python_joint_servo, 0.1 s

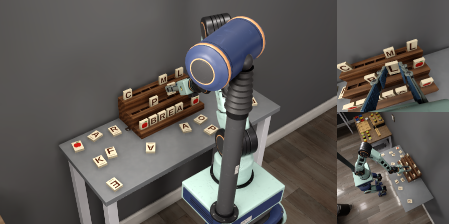R joints 13 27 -14 133 -35 -40 21, 576 -161 145, 83 -4 -56, -5 -100 0, 39. Torso joints 383. Base. Camera -667 789 1245, 63 -47 -62, -59 -80 0
arm.servo_j([0.227, 0.466, -0.238, 2.316, -0.616, -0.698, 0.367])
arm.gripper.move(0.039)
torso.move(0.383)
base.move(0.000, 0.000, 0.000)

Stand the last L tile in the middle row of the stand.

arm.servo_j([0.277, 0.547, -0.237, 2.299, -0.673, -0.843, 0.335])
arm.gripper.move(0.030)
